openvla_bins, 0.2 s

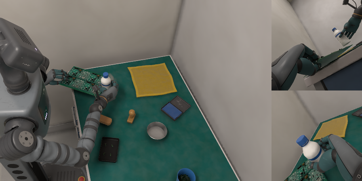R -161 -37 1372, -35 -47 81, 93 -23 27, 42, tips 15 17 124, 21 73 125, 4 75 125, -13 76 122, -28 71 109. L -404 -62 1479, 87 9 48, -42 64 64, 0, tips 17 -42 123, 22 -54 125, 5 -53 125, -12 -58 121, -28 -50 110. Camera 1143, 7 -64 -77

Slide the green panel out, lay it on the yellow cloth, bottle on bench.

131 142 101 128 127 127 73 128 128 128 128 128 128 128 128 128 128 128 128 128 128 128 136 109 110 130 124 123 0 127 133 133 128 125 130 128 127 129 128 127 129 128 128 128
